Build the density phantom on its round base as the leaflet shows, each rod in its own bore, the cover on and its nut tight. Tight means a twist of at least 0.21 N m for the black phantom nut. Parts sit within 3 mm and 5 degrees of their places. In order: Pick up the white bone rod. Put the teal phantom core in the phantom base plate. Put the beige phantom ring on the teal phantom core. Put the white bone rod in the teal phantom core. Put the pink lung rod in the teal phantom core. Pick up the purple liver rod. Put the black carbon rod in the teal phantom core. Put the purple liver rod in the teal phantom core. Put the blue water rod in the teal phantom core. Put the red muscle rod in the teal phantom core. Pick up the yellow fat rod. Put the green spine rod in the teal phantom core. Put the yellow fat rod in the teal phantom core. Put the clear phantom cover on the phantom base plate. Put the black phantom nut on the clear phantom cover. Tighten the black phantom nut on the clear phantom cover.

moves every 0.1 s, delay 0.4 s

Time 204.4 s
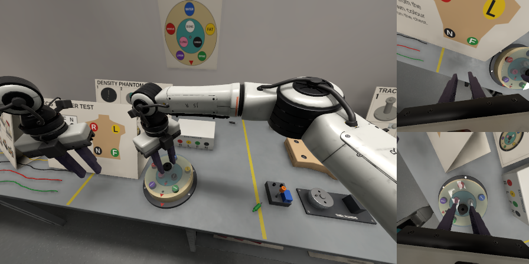C541 R471605322500600500564500577041e543531301 L412597310500600500594500533034e367527251 E500541

hold
hold
R500500500500504500500
R500500500500522500500
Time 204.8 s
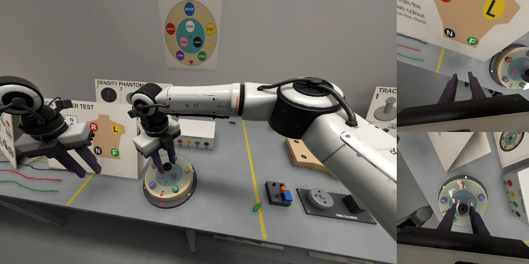C541 R471605321500600500564500577031e543531301 L412597310500600500594500533034e367527251 E500541

R500500500500542500500
R500500500500551500500
R500500500500553500500
R500500500500554500500
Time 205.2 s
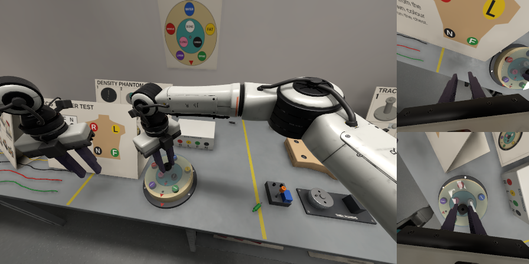C541 R471605321500600499574500568031e543530301 L412597310500600500594500533034e367527251 E500541

R500500500500553500500
R500500500500553500500
R499500500500553500500
R499500500500553500500
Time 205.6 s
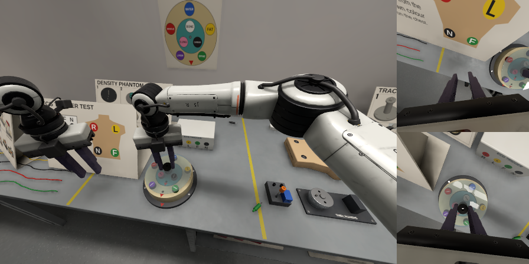C541 R471605322500600500600500495031e543529301 L412597310500600500594500533034e367527251 E500541

R499500500500553500500
R499500500500553500500e497490498
R499500500500553500500
R499500500500553500500
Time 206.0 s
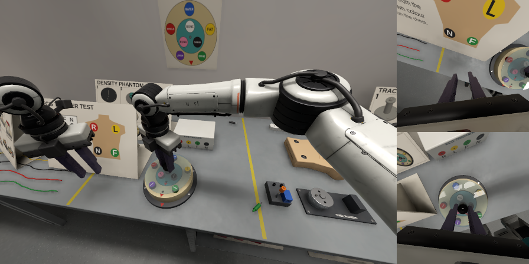C541 R471605322500600500567500425031e543527301 L412597310500600500594500533034e367527251 E500541

R499500501500553500500
R499500501500553500500
R499500501500554500500
R499500501500554500500
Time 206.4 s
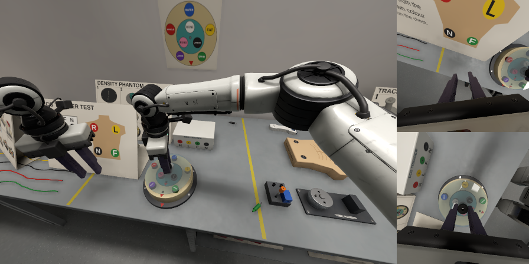C541 R471605321500600500493500400031e542524300 L412597310500600500594500533034e367527251 E500541

R499500501500553500500
R499500501500553500500
R499500501500553500500
R499500501501553500500
